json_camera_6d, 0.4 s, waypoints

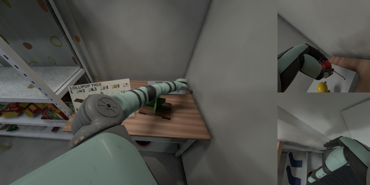R 276 540 261, -10 -46 88, 77 52 37, 81, tips 13 -10 103, 18 89 104, 3 90 105. L 398 -55 808, 27 43 86, -50 83 -25, 19, tips 13 -22 104, 18 -55 105, 3 -53 106. Base. Head 56 42. Camera 639, -5 -72 -70
{"right": {"position": [0.276, 0.540, 0.261], "rotation": [0.629, -0.715, -0.304, 0.770, 0.523, 0.366], "gripper": 0.081, "thumb": [0.013, -0.010, 0.103], "index": [0.018, 0.089, 0.104], "middle": [0.003, 0.090, 0.105]}, "left": {"position": [0.398, -0.055, 0.808], "rotation": [0.819, 0.367, -0.441, -0.504, 0.827, -0.248], "gripper": 0.019, "thumb": [0.013, -0.022, 0.104], "index": [0.018, -0.055, 0.105], "middle": [0.003, -0.053, 0.106]}, "base": [0.000, 0.000, 0.000], "head": [0.976, 0.735]}

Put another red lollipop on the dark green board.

{"right": {"position": [0.276, 0.540, 0.261], "rotation": [0.628, -0.716, -0.305, 0.772, 0.521, 0.365], "gripper": 0.081, "thumb": [0.013, -0.010, 0.103], "index": [0.018, 0.089, 0.104], "middle": [0.003, 0.090, 0.105]}, "left": {"position": [0.361, -0.072, 0.740], "rotation": [0.793, 0.394, -0.465, -0.537, 0.812, -0.229], "gripper": 0.004, "thumb": [0.014, -0.034, 0.101], "index": [0.017, -0.049, 0.103], "middle": [0.004, -0.049, 0.104]}, "base": [0.000, 0.000, 0.000], "head": [0.975, 0.735]}
